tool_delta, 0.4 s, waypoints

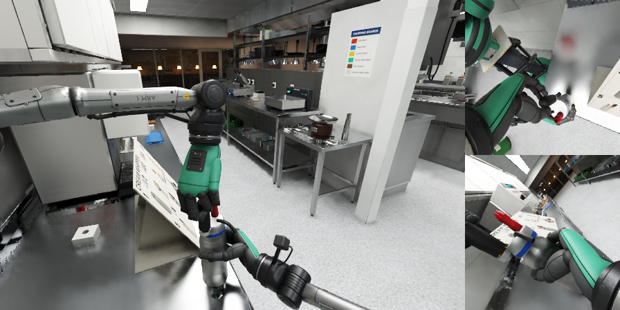R -69 419 424, -100 3 3, 3 0 100, 50, tips 15 10 125, 21 75 125, 4 75 125, -12 78 121, -27 89 109. L -67 274 388, 13 93 35, 29 -37 88, 24, tips 16 -27 124, 24 -66 125, 6 -66 125, -10 -41 66, -21 -39 59. Base. Camera 533, 0 39 92, 100 1 0

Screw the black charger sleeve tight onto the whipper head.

R500500500500500500485t501515499i500493499m500494498r500497499l500501500 L502500501500464590483t500483494i499507498m500507497r500500495l501500497 B500500500
